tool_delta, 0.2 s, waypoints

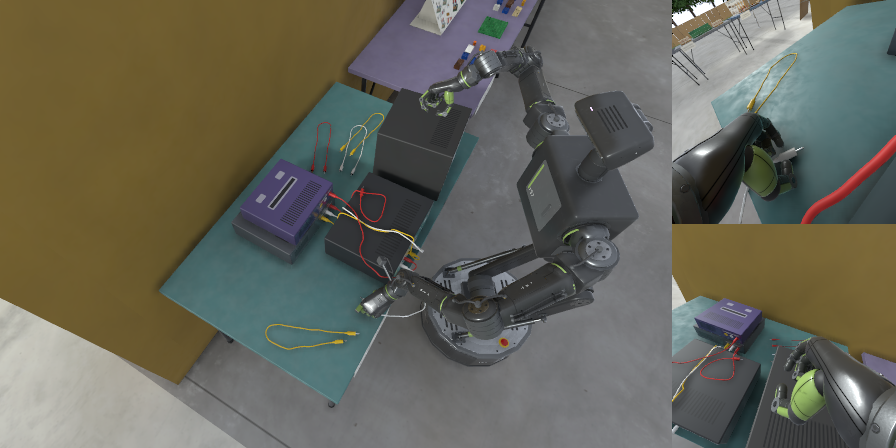R 319 977 1007, -21 91 -37, -87 1 50, 11, tips 17 29 106, 17 66 108, 6 44 74, -10 40 66, -21 39 59. L 103 1386 491, -17 96 22, 77 -1 63, 11, tips 18 -28 106, 18 -65 107, 6 -44 74, -10 -40 66, -22 -39 60. Base. Camera 1391, 0 86 51, 100 0 0

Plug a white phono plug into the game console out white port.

R500500500500500500501t500500500i500500500m500500500r500500500l501500500 L499500507500500500501t500500500i500500500m500500499r500500500l500500500
